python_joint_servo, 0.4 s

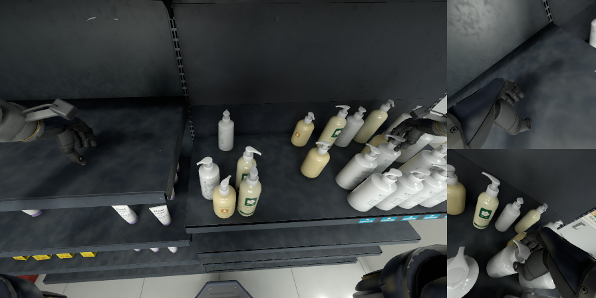R joints 82 90 -83 60 88 -58 -1, 501 -636 180, 2 1 -100, 93 -37 2, 24, tips 15 27 124, 23 68 126, 4 64 125, -12 59 122, -28 61 109. L joints 80 89 -57 114 77 -93 40, 429 338 275, 0 0 -100, -98 -17 0, 48, tips 15 -15 124, 21 -78 125, 4 -78 125, -13 -78 121, -27 -81 109. Torso joints 833. Base. Camera 115 -6 595, 69 -3 -72, -5 -100 0
right.servo_j([1.439, 1.577, -1.447, 1.041, 1.541, -1.016, -0.019])
right.gripper.move(0.024)
right.move_thumb(0.015, 0.027, 0.124)
right.move_index(0.023, 0.068, 0.126)
right.move_middle(0.004, 0.064, 0.125)
right.move_ring(-0.012, 0.059, 0.122)
right.move_little(-0.028, 0.061, 0.109)
left.servo_j([1.400, 1.545, -0.996, 1.992, 1.348, -1.620, 0.690])
left.gripper.move(0.048)
left.move_thumb(0.015, -0.015, 0.124)
left.move_index(0.021, -0.078, 0.125)
left.move_middle(0.004, -0.078, 0.125)
left.move_ring(-0.013, -0.078, 0.121)
left.move_little(-0.027, -0.081, 0.109)
torso.move(0.833)
base.move(0.000, 0.000, 0.000)

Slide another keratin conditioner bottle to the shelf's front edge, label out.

right.servo_j([1.461, 1.547, -1.364, 0.840, 1.656, -1.086, -0.376])
right.gripper.move(0.009)
right.move_thumb(0.019, 0.061, 0.110)
right.move_index(0.020, 0.044, 0.118)
right.move_middle(0.005, 0.055, 0.121)
left.servo_j([1.402, 1.541, -0.999, 1.991, 1.346, -1.617, 0.685])
left.move_thumb(0.015, -0.016, 0.124)
left.move_index(0.021, -0.079, 0.125)
left.move_little(-0.027, -0.080, 0.109)
